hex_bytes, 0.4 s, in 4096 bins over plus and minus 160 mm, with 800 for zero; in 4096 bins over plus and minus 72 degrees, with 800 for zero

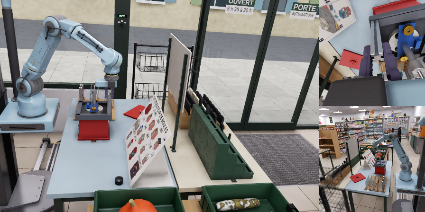R -194 565 1303, 0 100 -1, -99 0 -17, 17. Base. Camera 1625, 4 42 91, 100 -9 0

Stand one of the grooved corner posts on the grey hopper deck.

80180080E800800800FFF800800800
